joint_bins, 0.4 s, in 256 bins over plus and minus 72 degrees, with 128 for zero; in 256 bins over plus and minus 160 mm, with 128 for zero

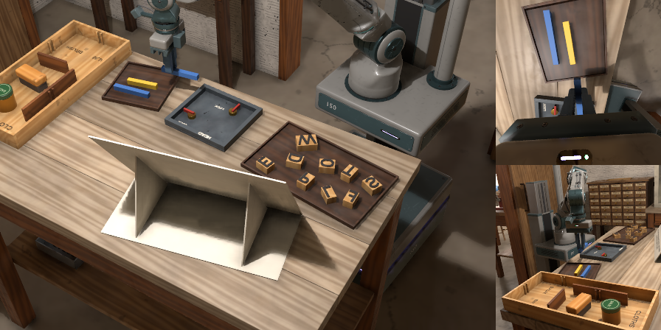R joints 17 38 -40 78 24 72 15, 497 -379 89, 1 0 -100, -95 -30 -1, 12. Torso joints 370. Camera 1512 743 1224, -54 -45 -71, -63 77 -2

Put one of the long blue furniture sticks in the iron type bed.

101 114 124 156 123 114 156 0 128
